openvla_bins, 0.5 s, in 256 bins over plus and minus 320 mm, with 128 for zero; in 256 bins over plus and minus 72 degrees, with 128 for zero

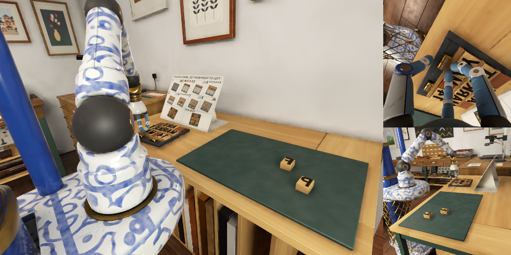R -250 13 903, 7 93 37, 62 -33 71, 30, tips 0 -40 150, 11 10 147, -9 10 147. Base. Camera 372, -7 -93 -36

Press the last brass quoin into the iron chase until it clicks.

125 133 126 128 128 128 51 128 130 127 128 128 128 126 127 128 128 128 128
